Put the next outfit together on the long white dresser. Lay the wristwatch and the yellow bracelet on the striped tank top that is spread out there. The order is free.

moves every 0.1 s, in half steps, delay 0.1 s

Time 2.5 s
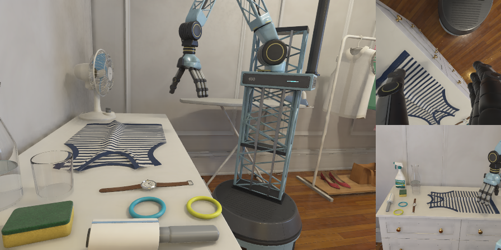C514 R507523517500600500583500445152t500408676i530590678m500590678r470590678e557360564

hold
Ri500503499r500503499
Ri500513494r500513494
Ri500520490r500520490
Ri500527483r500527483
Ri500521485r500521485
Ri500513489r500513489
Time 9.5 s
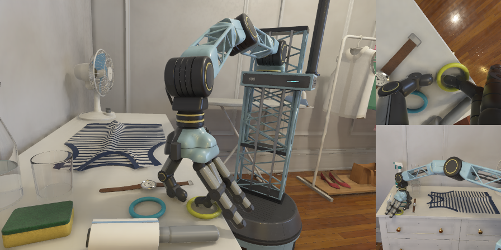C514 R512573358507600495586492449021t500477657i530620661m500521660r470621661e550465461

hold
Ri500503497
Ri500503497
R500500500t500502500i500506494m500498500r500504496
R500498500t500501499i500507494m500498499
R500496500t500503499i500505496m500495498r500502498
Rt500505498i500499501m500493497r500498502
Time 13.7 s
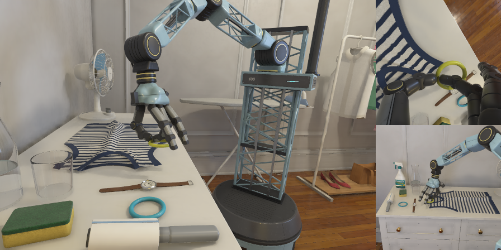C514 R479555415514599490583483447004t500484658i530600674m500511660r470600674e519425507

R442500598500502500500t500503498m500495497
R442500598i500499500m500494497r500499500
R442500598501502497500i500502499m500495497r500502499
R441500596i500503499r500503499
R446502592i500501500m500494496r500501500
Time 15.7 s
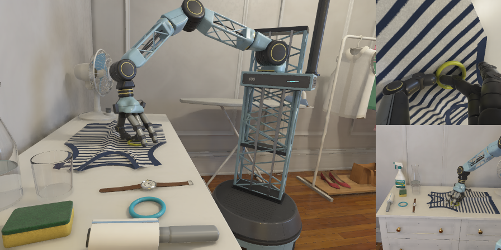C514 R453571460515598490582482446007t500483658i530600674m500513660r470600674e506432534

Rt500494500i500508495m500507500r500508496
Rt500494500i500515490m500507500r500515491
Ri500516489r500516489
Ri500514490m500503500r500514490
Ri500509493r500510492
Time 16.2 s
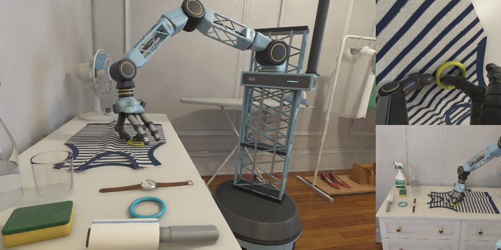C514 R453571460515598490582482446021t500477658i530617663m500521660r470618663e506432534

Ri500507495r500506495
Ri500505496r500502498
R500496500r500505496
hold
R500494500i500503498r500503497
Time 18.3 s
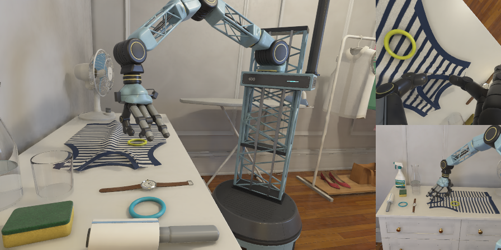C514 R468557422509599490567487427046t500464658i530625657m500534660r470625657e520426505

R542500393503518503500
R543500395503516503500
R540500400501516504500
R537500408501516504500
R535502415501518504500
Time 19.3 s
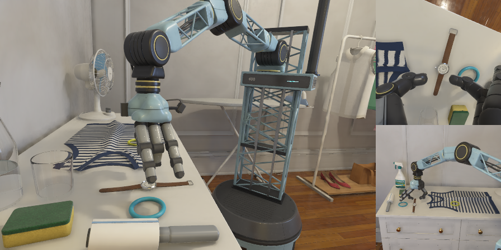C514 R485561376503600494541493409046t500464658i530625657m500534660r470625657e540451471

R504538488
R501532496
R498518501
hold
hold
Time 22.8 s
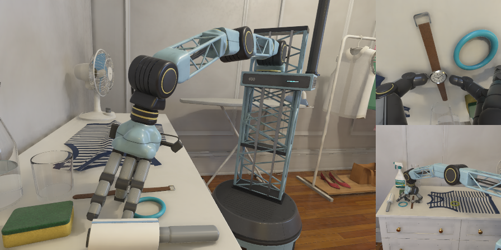C514 R473573366479598495501495400046t500464658i530625657m500534660r470625657e549473462

hold
hold
R500500500t500501500m500497500
R500498500t500505500m500495500
Rt500508500m500492500
Rt500511500m500490500
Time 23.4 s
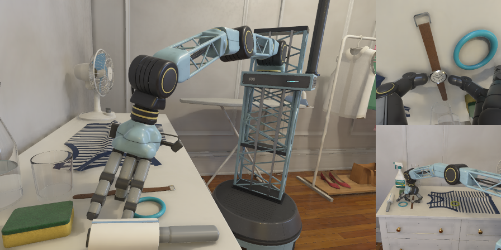C514 R473573366479598495501495400038t500468658i530625657m500529660r470625657e549473462

R500498500t500504500m500499500
Rt500501499i500498502m500497498r500498502
Ri500494505m500496497r500494505
Rt500502499m500494498r500493506
R500498500496500501500t500503498i500495504r500493505
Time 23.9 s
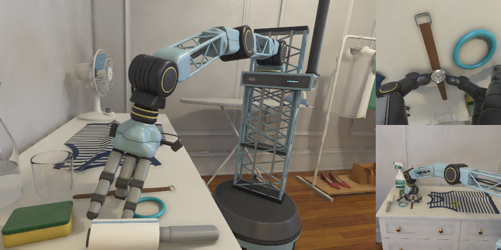C514 R473572366479598495501495400031t500471658i530620661m500526659r470620661e549473462

R500494500492498501500t500504498i500493505m500494498r500493505
R499486503489498500500i500492506m500493497r500493505
R499476504489498498500t500505498i500492505m500492497r500494504
R506466506489498500500i500493505m500491497r500493505
R510458509494498500500t500506498i500494504m500490496r500494504
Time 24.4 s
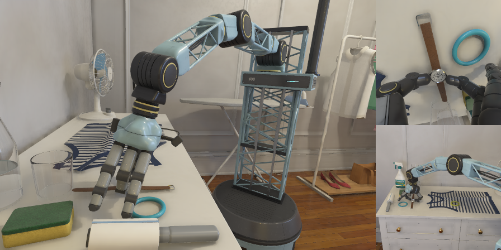C514 R474568366479597486503486401031t500471658i530610668m500525660r470610668e546455465

R513452512i500494504m500489496r500494504
R516454514499500498500t500507497m500489495r500495503
R512470509t500508497i500496502m500488495r500495503
Rt500508496i500496502m500487494r500496502
R500500500t500509496i500495502r500496502
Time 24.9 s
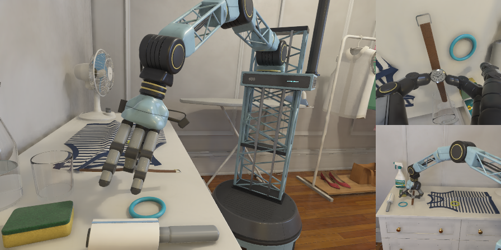C514 R477559368479596484503485401030t500471658i530602673m500525660r470602673e546442468

Ri500495503m500486494r500496502
Ri500495502r500495502
hold
R499496509499496498500i500497501r500497501
R499490526501488496500
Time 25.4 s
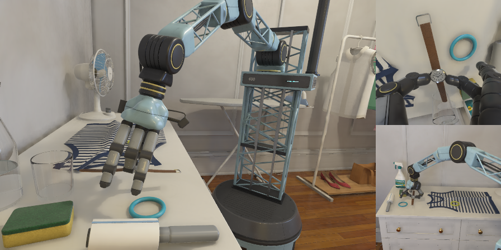C514 R477559369480597484504485401030t500471658i530596676m500525660r470596676e546441468

R497482550500478494500
R497480569501470496500
R500480587499466498500
R501486604499464498500
R498492613499464498500
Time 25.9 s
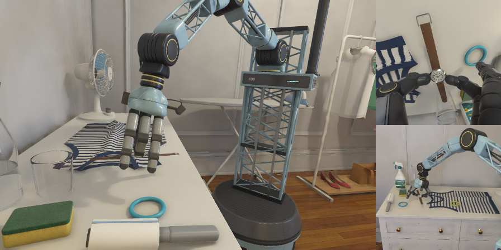C514 R477555388486597479530484406030t500471658i530595676m500525660r470595676e536423484

R497496616499464498500
R495498617501464497500
R491500616501464497500
R482500615501464497500
R476500615501464497500
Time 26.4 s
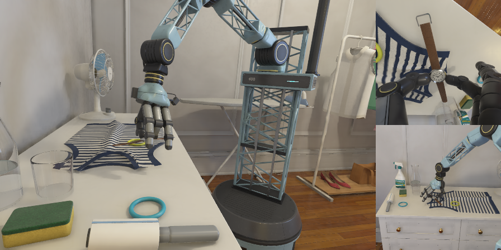C514 R476554419494597476560484421030t500471658i530595676m500525660r470595676e524411510

R473500614501464496500
R471502613501464496500
R466502612499464498500
R466502612499464498500
R468502612501464497500
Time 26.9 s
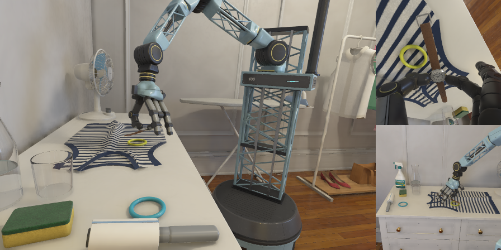C514 R468554449503597475583484446030t500471658i530595676m500525660r470595676e513411540

R468500612501466497500
R467500610499466498500
R468500612499464498500
R469502609501464497500
R469502609501464497500e488528591
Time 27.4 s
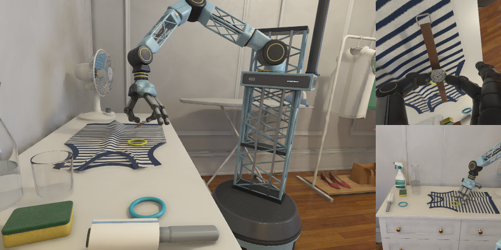C514 R461554479512597478596483476030t500471658i530595676m500525660r470595676e508416566

R471510602499468498500
R473524595499476498500
R479538571502484499500
R487552545
R494556524
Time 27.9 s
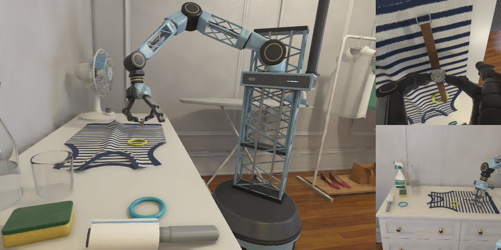C514 R455562500517597480598482496030t500471658i530595676m500525660r470595676e506425582

R497552510
R501538502
R502524499
R500512500t500505498m500493497
Rt500499500m500499500
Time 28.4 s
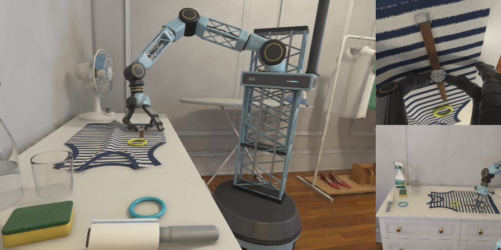C514 R455571502517597481598482495030t500471658i530595676m500525660r470595676e504430581

Rm500501500
hold
Rt500498501m500501500
Rm500502500
Rt500493501i500502499m500505500r500502499
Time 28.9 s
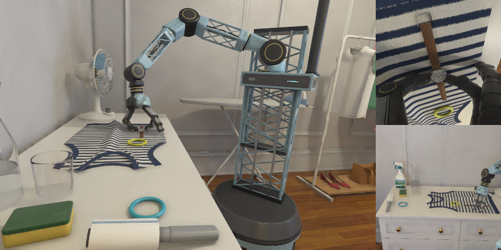C514 R455571502517597481598482495033t500471658i530595676m500527660r470595676e504430581

Rt500491500i500515492m500506500r500514492
Rt500491500i500517491r500517491
R500502500i500516490r500516490
Ri500515489r500513491
Ri500512491r500512491
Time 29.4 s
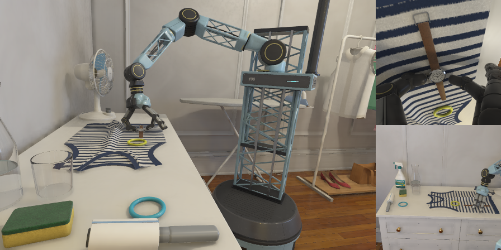C514 R455571502516597481598482495046t500463657i530615664m500533661r470615665e504430581

R500500500i500509493
Rt500498501r500506496
R500498500t500499501
R500496500i500501499
R500496500t500500501
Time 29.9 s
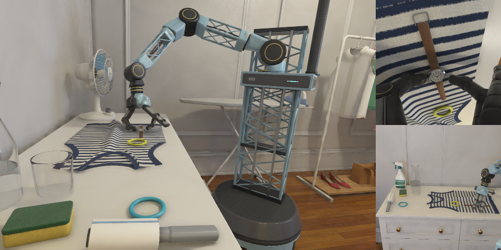C514 R455571502517597481598482495047t500462658i530624657m500533661r470624658e504430581

Rr500501499
Rt500501501
Rt500502500
hold
R502492499t500498503m500504503r500502498
R502476499t500494509m500508509
R500456500t500494508m500507508
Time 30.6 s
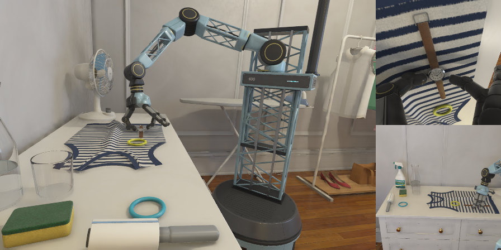C514 R455569502517597481598482495052t500461662i530624657m500537665r470623659e504428581

R501438502
R508424504t500496503
R520412508t500499500
R534412513t500501499
R544422520
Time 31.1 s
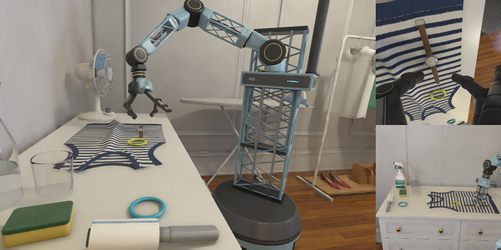C514 R459548503516597481598483495061t500456668i530624657m500541669r470623659e511413585

R551438524e537444538
R553450523e537452538
R551458524e534456530
R547464519e532458524
R543470519e528464520
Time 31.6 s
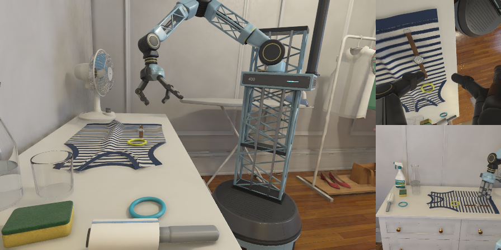C514 R472535509516597481598483495059t500458667i530624657m500541669r470623659e522398593

R536474517e528470518
R526480512499500498500e519480512
Re508492505
hold
hold
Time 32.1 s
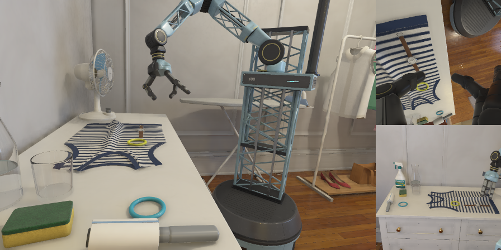C514 R478531512516597481598482495059t500458667i530624657m500541669r470623659e526393595

hold
hold
hold
hold
hold
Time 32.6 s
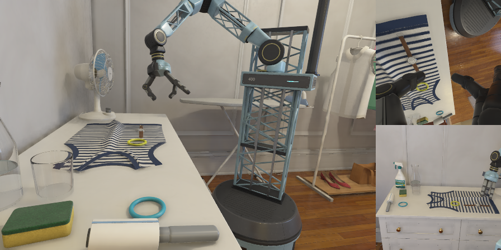C514 R478531511517597481598482495059t500458667i530624657m500541669r470623659e526394595

hold
hold
hold
hold
hold
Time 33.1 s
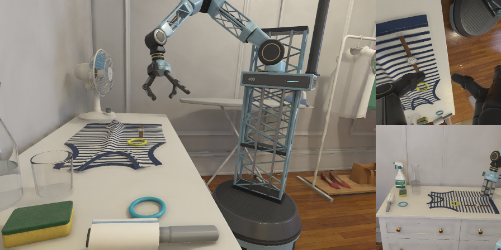C514 R478531511517597481598482495059t500458667i530624657m500541669r470623659e526394595

done
